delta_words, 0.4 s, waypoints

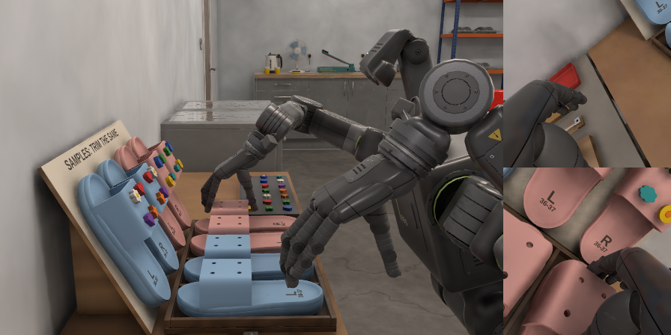R -49 366 1109, 0 100 0, -100 0 -3, 95, tips 15 -8 124, 21 102 125, 4 102 126, -13 103 121, -27 98 106. L 103 247 522, 0 100 0, 100 0 2, 96, tips 15 12 123, 21 -106 124, 4 -106 125, -13 -107 122, -28 -104 102. Base. Camera 432, 0 24 97, 100 0 0

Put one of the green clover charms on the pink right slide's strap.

R up 14 away 1 tipaway 0 close 1t500500500i500499500m500500500r500500500l500502499 L away 1 tipaway 0 B500500500
